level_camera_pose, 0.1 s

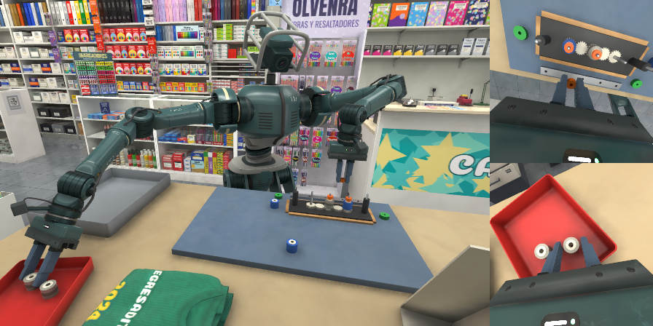R -453 427 428, -25 77 -59, -92 0 39, 36. L 323 336 761, 0 100 0, -98 0 21, 17. Base. Camera 454, 0 35 94, 100 -1 0
R387607357475577441408500539036 L581584440500600500402500521017 B500500500

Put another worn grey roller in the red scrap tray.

R387604357475577441408500539036 L581584440500600500402500521000
